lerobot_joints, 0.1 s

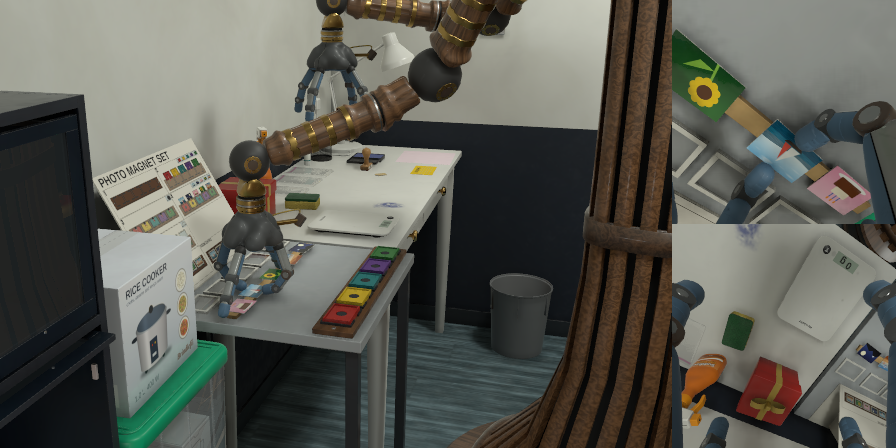R joints 34 52 -73 83 50 -99 -51, 745 -177 302, 0 0 -100, 0 100 0, 195, tips 0 -110 179, 109 0 179, 0 109 179, -109 0 179. L joints -38 36 98 73 -38 -72 -35, 591 378 7, 0 0 -100, -97 -23 0, 35, tips 0 28 163, 140 0 162, 0 -27 163, -141 0 161. Torso joints 597. Base. Camera -343 1548 631, 50 -81 -30, -85 -53 0
{"right_j1.pos": 34.5, "right_j2.pos": 52.3, "right_j3.pos": -73.1, "right_j4.pos": 82.9, "right_j5.pos": 50.0, "right_j6.pos": -98.7, "right_j7.pos": -50.6, "right_grip.pos": 100, "right_thumb_x.pos": 0.0, "right_thumb_y.pos": -109.6, "right_thumb_z.pos": 178.9, "right_index_x.pos": 109.4, "right_index_y.pos": 0.0, "right_index_z.pos": 179.0, "right_middle_x.pos": 0.0, "right_middle_y.pos": 109.4, "right_middle_z.pos": 179.0, "right_ring_x.pos": -109.4, "right_ring_y.pos": 0.0, "right_ring_z.pos": 179.0, "left_j1.pos": -38.2, "left_j2.pos": 36.3, "left_j3.pos": 97.8, "left_j4.pos": 73.2, "left_j5.pos": -37.8, "left_j6.pos": -71.7, "left_j7.pos": -34.6, "left_grip.pos": 18, "left_thumb_x.pos": 0.0, "left_thumb_y.pos": 27.8, "left_thumb_z.pos": 162.6, "left_index_x.pos": 140.3, "left_index_y.pos": 0.0, "left_index_z.pos": 162.4, "left_middle_x.pos": 0.3, "left_middle_y.pos": -27.2, "left_middle_z.pos": 162.5, "left_ring_x.pos": -141.4, "left_ring_y.pos": -0.1, "left_ring_z.pos": 161.4, "t1.pos": 597.3, "forward.pos": 0.0, "left.pos": 0.0, "turn_left.pos": 0.0}

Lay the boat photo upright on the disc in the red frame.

{"right_j1.pos": 34.5, "right_j2.pos": 52.4, "right_j3.pos": -73.0, "right_j4.pos": 82.9, "right_j5.pos": 50.0, "right_j6.pos": -98.7, "right_j7.pos": -50.6, "right_grip.pos": 100, "right_thumb_x.pos": 0.0, "right_thumb_y.pos": -109.6, "right_thumb_z.pos": 178.9, "right_index_x.pos": 109.4, "right_index_y.pos": 0.0, "right_index_z.pos": 179.0, "right_middle_x.pos": 0.0, "right_middle_y.pos": 109.4, "right_middle_z.pos": 179.0, "right_ring_x.pos": -109.4, "right_ring_y.pos": 0.0, "right_ring_z.pos": 179.0, "left_j1.pos": -38.3, "left_j2.pos": 36.3, "left_j3.pos": 97.8, "left_j4.pos": 73.3, "left_j5.pos": -37.8, "left_j6.pos": -71.7, "left_j7.pos": -34.6, "left_grip.pos": 17, "left_thumb_x.pos": 0.0, "left_thumb_y.pos": 26.8, "left_thumb_z.pos": 162.3, "left_index_x.pos": 136.9, "left_index_y.pos": 0.0, "left_index_z.pos": 164.8, "left_middle_x.pos": 0.3, "left_middle_y.pos": -25.5, "left_middle_z.pos": 161.9, "left_ring_x.pos": -137.5, "left_ring_y.pos": -0.1, "left_ring_z.pos": 164.3, "t1.pos": 597.2, "forward.pos": -0.1, "left.pos": -0.1, "turn_left.pos": 0.0}
